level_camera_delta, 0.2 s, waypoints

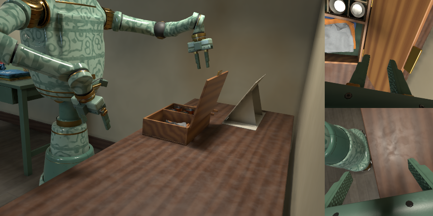R -227 359 992, 18 90 40, 89 3 -45, 101. L 208 164 1351, 24 96 -13, 87 -27 -42, 33. Base. Camera 516, 2 28 96, 100 -7 0

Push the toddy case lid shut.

R500500500499501500500 L536488483501501501496 B500501500
